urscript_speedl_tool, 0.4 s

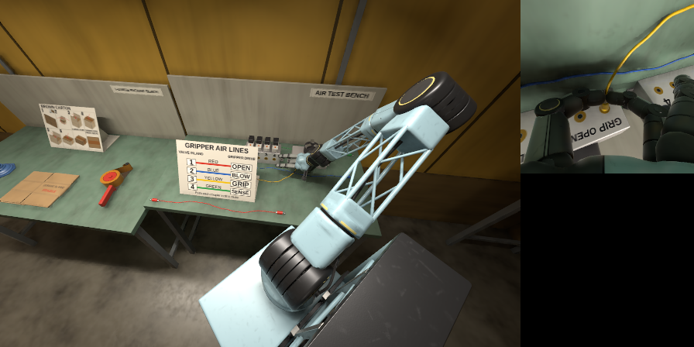R 213 850 792, -26 83 50, -92 -37 12, 0, tips 0 -15 156, 30 114 165, 0 7 156, -30 113 166. Base. Camera 1709, 0 75 66, 100 0 0

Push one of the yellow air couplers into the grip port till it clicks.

speedl(in_tool([-0.019, 0.001, 0.005, 0.00, 0.00, 0.00]), a=5)
rq_move(255)
set_thumb([0.000, 0.012, -0.003])
set_index([0.000, -0.020, 0.012])
set_middle([0.000, -0.013, -0.003])
set_ring([0.000, -0.017, 0.010])
set_base([0.000, 0.000, 0.000])
